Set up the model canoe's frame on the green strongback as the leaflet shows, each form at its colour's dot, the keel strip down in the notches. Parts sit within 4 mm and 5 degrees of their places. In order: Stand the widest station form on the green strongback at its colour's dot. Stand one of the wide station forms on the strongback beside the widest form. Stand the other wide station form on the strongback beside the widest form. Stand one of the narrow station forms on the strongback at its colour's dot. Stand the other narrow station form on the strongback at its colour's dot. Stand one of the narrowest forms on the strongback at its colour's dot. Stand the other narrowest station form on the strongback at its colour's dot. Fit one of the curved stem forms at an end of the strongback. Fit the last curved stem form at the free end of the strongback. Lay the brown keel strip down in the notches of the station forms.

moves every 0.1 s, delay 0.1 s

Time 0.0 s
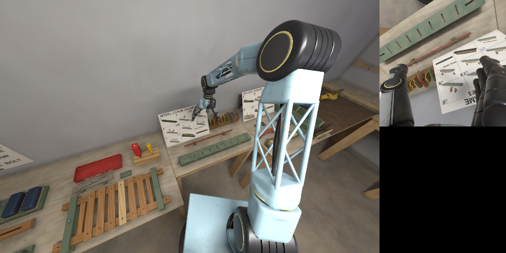C548 R531661418500600500401500513152t500408676i530590678m500590678r470590678e561527328

hold
B500500495
B500500481
R502500500 B500500463
B500500448
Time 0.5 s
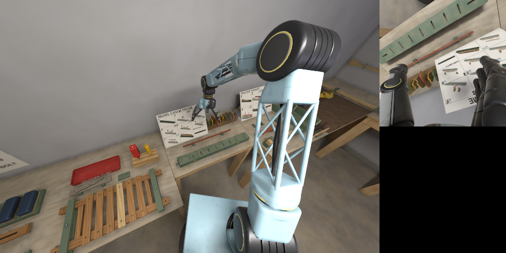C548 R531661418500600500401500513152t500408676i530590678m500590678r470590678e561527328

R503500500 B500500441
B500500442
B500500450
B500500465
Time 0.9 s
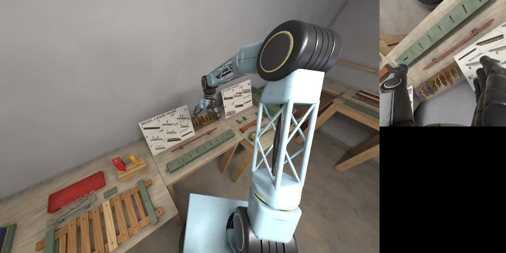C548 R531661418500600500401500513152t500408676i530590678m500590678r470590678e560527328

R499500500 B500500483
R498499500
R497499500 B500500499
B500500497
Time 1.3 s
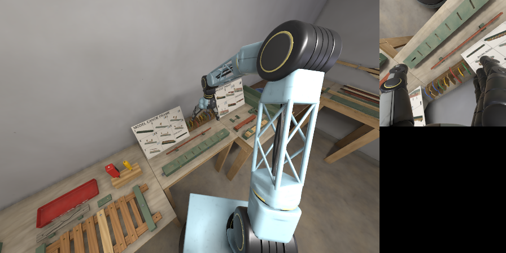C548 R531661418500600500401500513152t500408676i530590678m500590678r470590678e562527328

B500500494
B500500493
B500500492
B500500490
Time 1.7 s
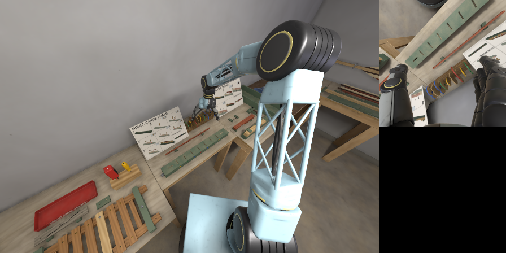C548 R531661418500600500401500513152t500408676i530590678m500590678r470590678e562527328

B500500488
B500500487
B500500486
B500500485
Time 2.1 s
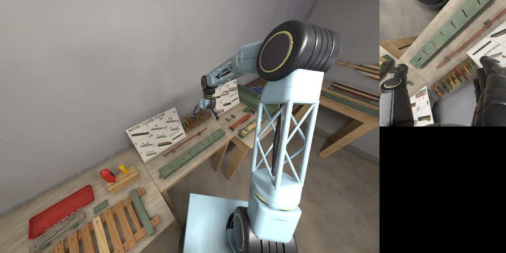C548 R531661418500600500401500513152t500408676i530590678m500590678r470590678e562527328

B500500484
B500500484
B500500483
B500500482
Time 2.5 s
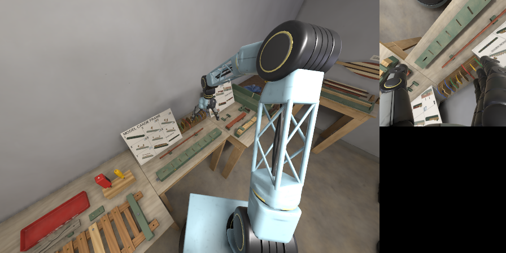C548 R531661418500600500401500513152t500408676i530590678m500590678r470590678e562527328

B500500481
B500500481
B500500481
B500500481
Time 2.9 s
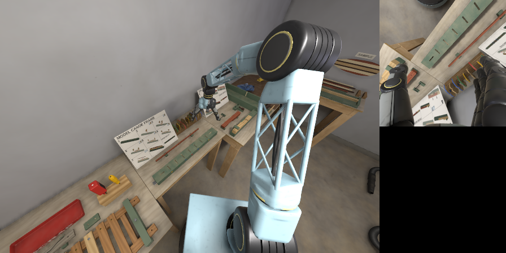C548 R531661418500600500401500513152t500408676i530590678m500590678r470590678e562527328

B500500481
B500500482
B500500482
B500500483
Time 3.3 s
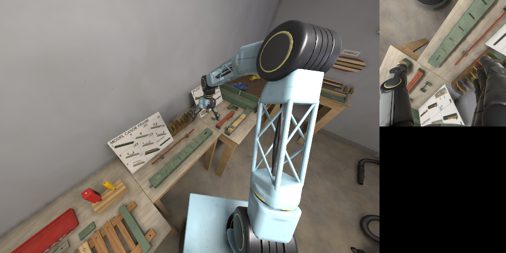C548 R531661418500600500401500513152t500408676i530590678m500590678r470590678e562527328

B500500483
B500500484
B500500485
B500500487
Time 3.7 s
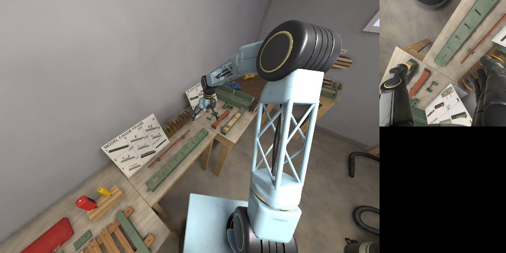C548 R531661418500600500401500513152t500408676i530590678m500590678r470590678e561527328

B500500488
B500500488
B500500490
B500500491
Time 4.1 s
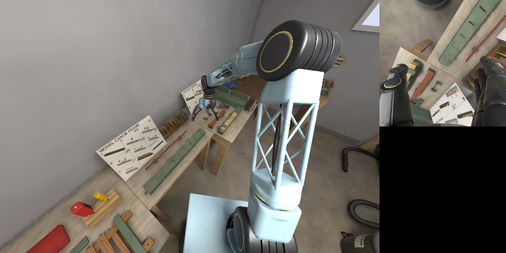C548 R531661418500600500401500513152t500408676i530590678m500590678r470590678e561527328

B500500493
B500500494
hold
B500500498
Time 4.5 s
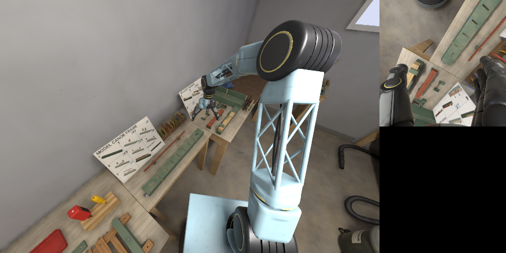C548 R531661418500600500401500513152t500408676i530590678m500590678r470590678e561527328

hold
hold
hold
hold
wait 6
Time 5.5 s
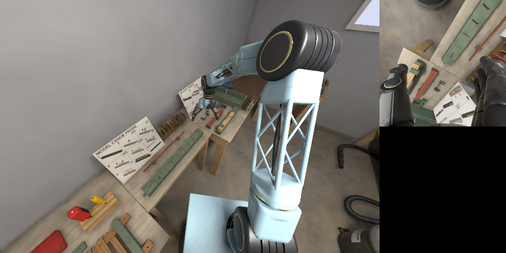C548 R531661418500600500401500513152t500408676i530590678m500590678r470590678e561527328

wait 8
B497500500
B487500500
B471500500
B456500500
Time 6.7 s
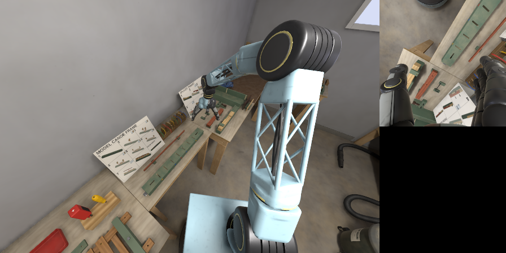C548 R531662418500600499401500513152t500408676i530590678m500590678r470590678e561527327

B446500500
B441500500
B441500500
B447500500
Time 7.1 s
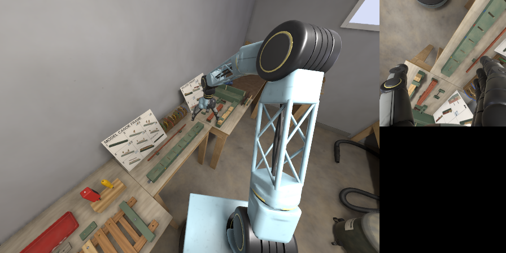C548 R531661418500600500401500513152t500408676i530590678m500590678r470590678e562527328

B458500500
B473500500
B489500498
B499500488
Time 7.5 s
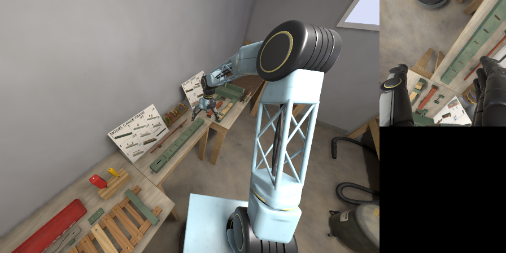C548 R531661418500600500401500513152t500408676i530590678m500590678r470590678e562527328

B502500473
R503500500 B502500456
B503500444
B504500436
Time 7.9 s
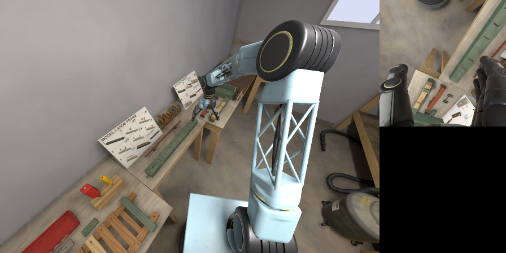C548 R531661418500600500401500513152t500408676i530590678m500590678r470590678e560527328

R501501501 B504500434
B504500438
B503500447
R499499500 B502500461
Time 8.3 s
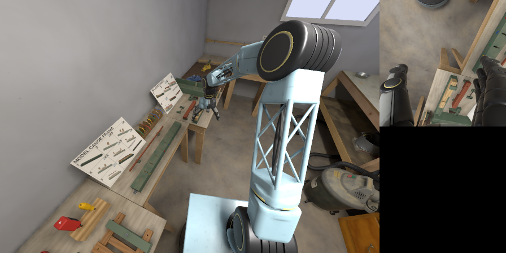C548 R531661418500600500401500513152t500408676i530590678m500590678r470590678e562527328

B501500478
R498499499 B503500496
R497500499 B510500509
B521500520
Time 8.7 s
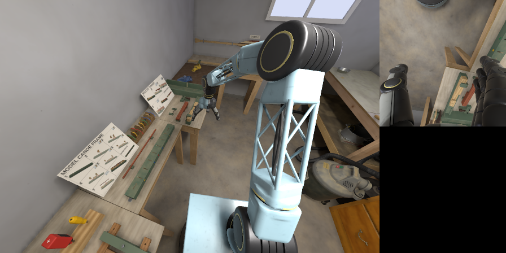C548 R531661418500600500401500513152t500408676i530590678m500590678r470590678e562527328

B532501529
R500501502 B542501538
B551502545
R499500501 B558503551
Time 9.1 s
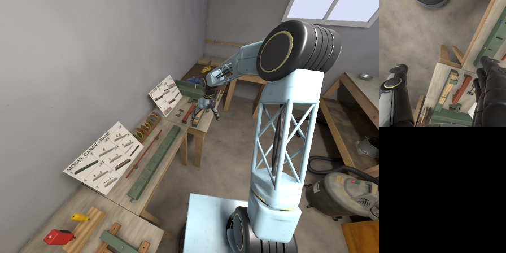C548 R531661418500600500401500513152t500408676i530590678m500590678r470590678e561527328

B564503557
R498500500 B569504560
B572504563
B572504564
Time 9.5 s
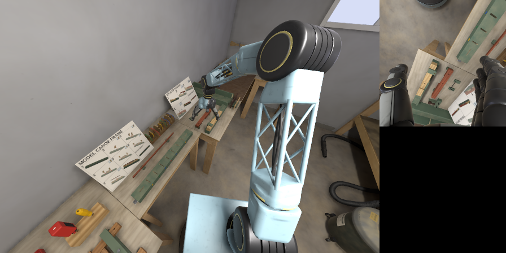C548 R530661418500600500401500513152t500408676i530590678m500590678r470590678e561527328

B571504562
B569504562
B565504557
B559503552
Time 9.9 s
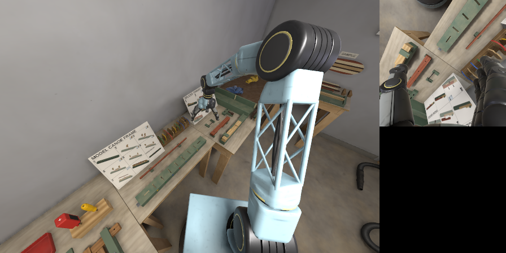C548 R530661418500600500401500513152t500408676i530590678m500590678r470590678e561527327

B552503544
R501499499 B543502537
R501500499 B533501528
B522501519
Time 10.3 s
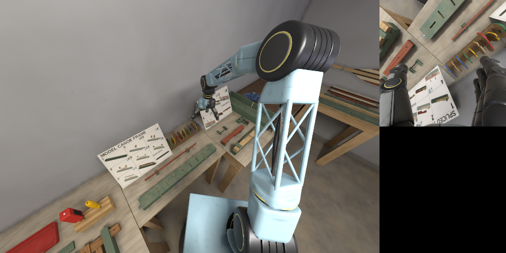C548 R531661418500600499401500513152t500408676i530590678m500590678r470590678e561527327

B511501510
R501499499
hold
hold
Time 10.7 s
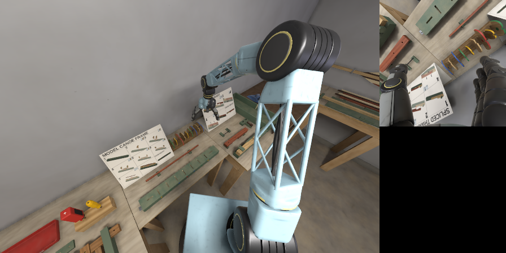C548 R531661418500600500401500513152t500408676i530590678m500590678r470590678e561527328

hold
Ri500501500r500501500 B500500500
Ri500508497r500508497
Ri500517491r500517491
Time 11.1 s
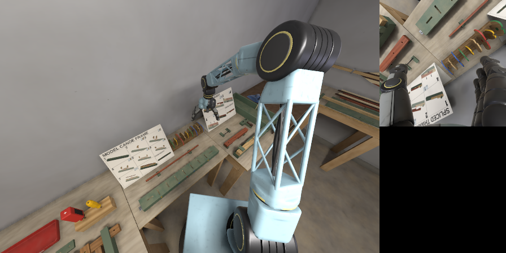C548 R531661418500600500401500513152t500408676i530593678m500590678r470593678e561527328

Ri500528483r500528483
Ri500523485r500523485
Ri500517488r500517488
Ri500508493r500508493
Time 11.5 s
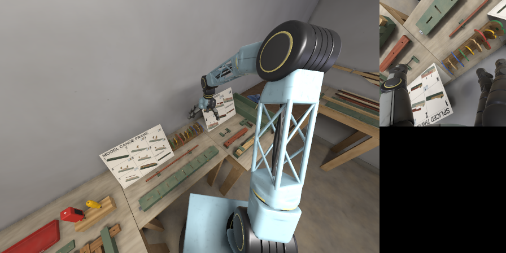C548 R531661418500600500401500513152t500407676i530620661m500590678r470620661e561527328

hold
Ri500502498r500502498
R499500500500499500500
R497502499500495500500
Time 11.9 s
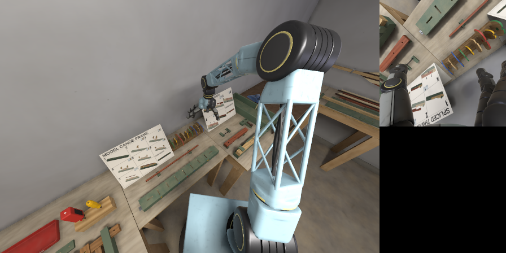C548 R531661418500600500401500513152t500407676i530624657m500590678r470624657e561527328

R493504499500491500500
R489507498500486500500
R487508498500483500500
R486509498500481500500
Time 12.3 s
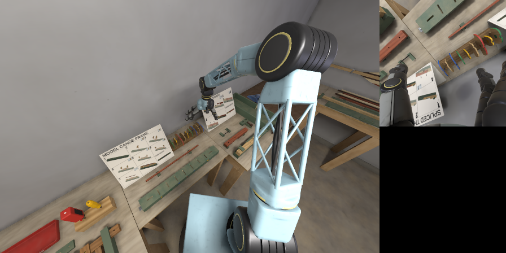C548 R527664417500600500400500495152t500407676i530625657m500590678r470625657e562528329

R485509498500480500500
R485509498500480500500
R485509497500480501500
R485509497500480501500
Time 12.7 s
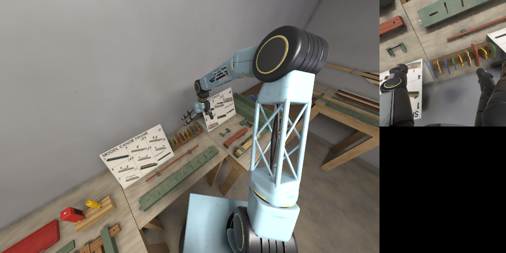C548 R521668416500600499406500467152t500407676i530625657m500590678r470625657e562531333

R485509497500480500500
R485509498501481500500
R484508498501481500500
R486509497500480500500
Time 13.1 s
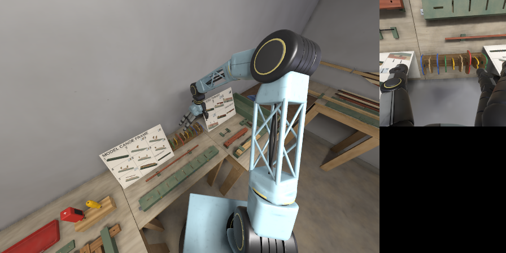C548 R515671416500600500417500445152t500407676i530625657m500590678r470625657e562533335

R485509497500480500500
R485509498500480501500
R484508497500481501500
R486509498500481500500
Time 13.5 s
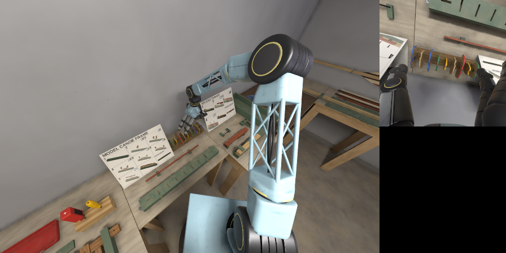C548 R508675415500600500439500421152t500407676i530625657m500590678r470625657e563537339

R485509498500480500500
R485509498500480500500
R485509497500480500500
R485509497500481501500
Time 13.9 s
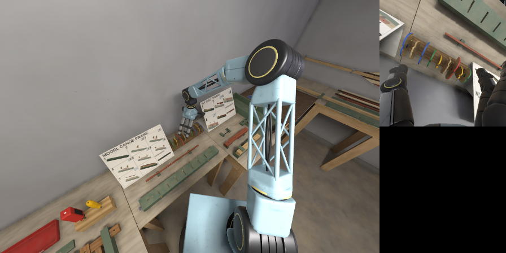C548 R502679414500600499464500407152t500407676i530625657m500590678r470625657e562541343

R485509498500481501500
R485509498501481500500
R485509498501480500500
R484509496500480500500
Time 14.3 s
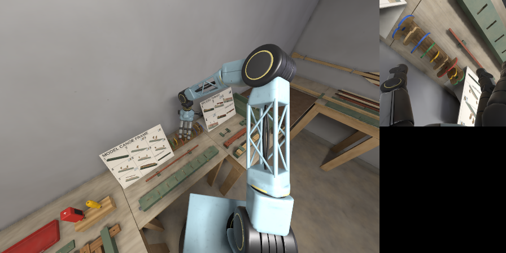C548 R496682413500600500491500400152t500407676i530625657m500590678r470625657e562544347

R486509497500480500500
R486509498500481501500
R485510498500481501500
R486511498500481500500
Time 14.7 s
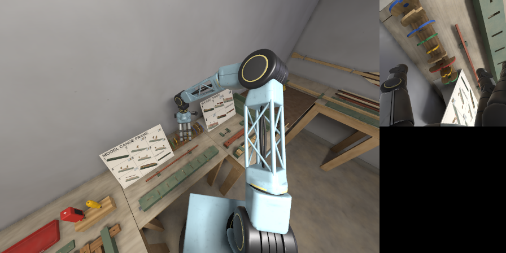C548 R490686412499600499519500402152t500407676i530625657m500590678r470625657e561549351

R486513498500482500500
R486514498501483500500
R487516498501483501500
R487519497500483501500
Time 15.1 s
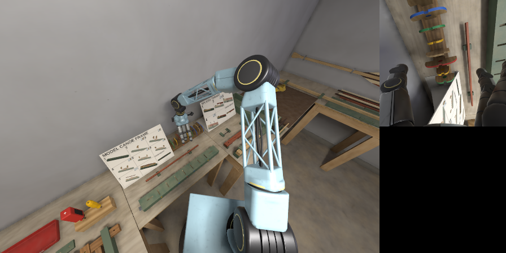C548 R484692411500600500544500410152t500407676i530625657m500590678r470625657e560555355

R488524498500484500500
R489532498500487500500
R492537498501490500500
R496539499
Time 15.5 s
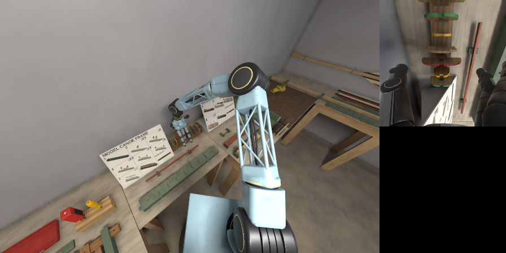C548 R480705410500600499561500420152t500407676i530625657m500590678r470625657e557564361

R499536499500498500500
R500532499
R500524500
R500513500
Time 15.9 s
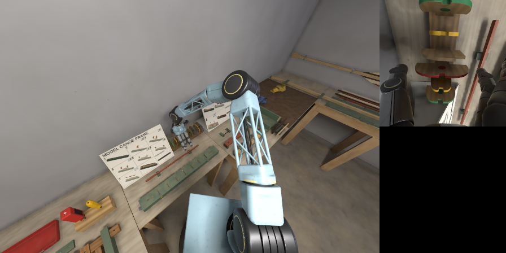C548 R479718410500600499562499422152t500407676i530625657m500590678r470625657e554572365

hold
hold
hold
hold
R501501499501500500500t500502500m500498500
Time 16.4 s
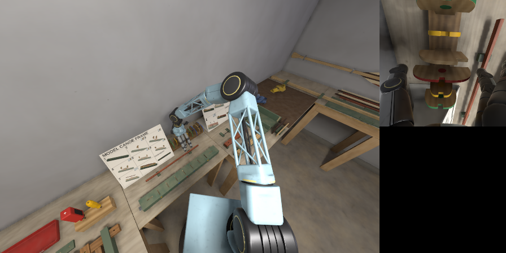C548 R479719410500600499562500422152t500407676i530625657m500590678r470625657e554572365

R501502500t500506500m500494500
R500502500t500509500m500491500
Rt500510500m500490500
Rt500510499m500490499
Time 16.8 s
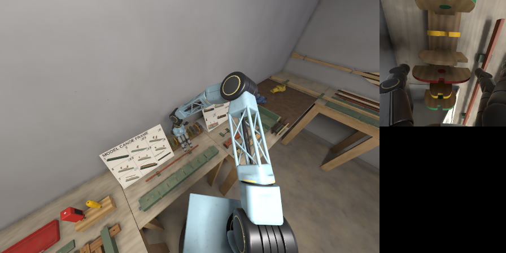C548 R480719410500600500562500422147t500413676i530625657m500584679r470625657e553572365

Rt500509499m500490499
Rt500507500m500496500
Rt500498500
Rt500505503i500497503m500482503r500497503
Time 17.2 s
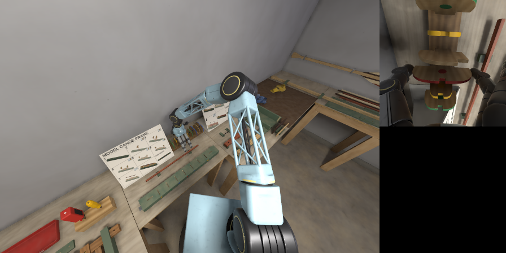C548 R480720410500600500562500422128t500423676i530625657m500574678r470625657e553572365

Rt500517504i500493506m500464501r500493506
Rt500529504i500493506m500453498r500493506
Ri500492506m500456498r500492506
Rt500532501i500492506m500453496r500492506
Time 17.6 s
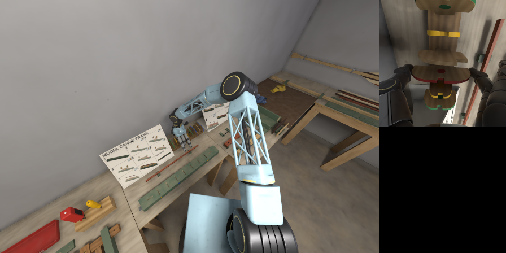C548 R480719410500600500562500422124t500422677i530618662m500570679r470618662e553572365

Ri500492506r500492506
Ri500492505r500492505
Rt500530502i500492505r500492505
R500499500t500528502i500492505m500455497r500492505
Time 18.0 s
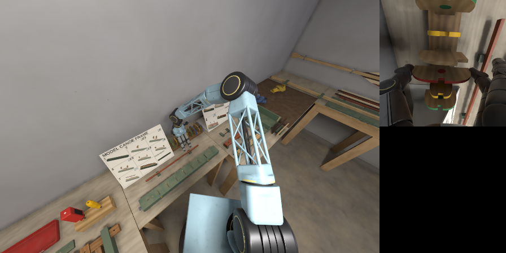C548 R480719410500600500562500422124t500423676i530608669m500570679r470608669e553572365

R500491500t500526502i500492505m500457497r500492505
R500482500t500525502i500493504m500459498r500493504
R500472500i500496502m500460498r500496502
R500467500t500524502m500461498
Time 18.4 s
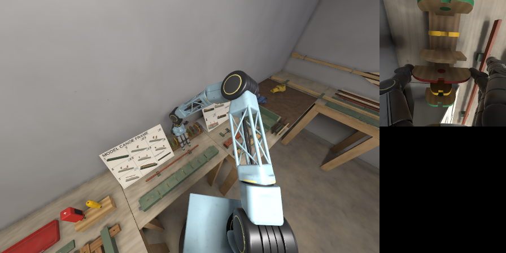C548 R480715410500600500562500422124t500423676i530600675m500570679r470600675e554568363

R500458499t500528502i500498500m500457497r500498500
R501451496t500530502m500454496
R503450486t500531502i500497501m500453496r500497501
R504456473
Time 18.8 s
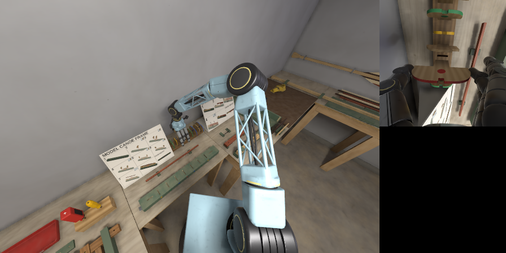C548 R480697409500600501562501422124t500422676i530597675m500570679r470597675e558557356

R506471460i500498501r500498501
R507484450
R509495445
R508498445
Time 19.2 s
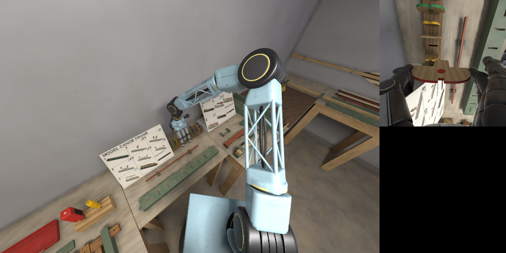C548 R482686392499600501562501421124t500422676i530595676m500570679r470595676e561543345

R508499444
R508499444
R509499444
R509500444
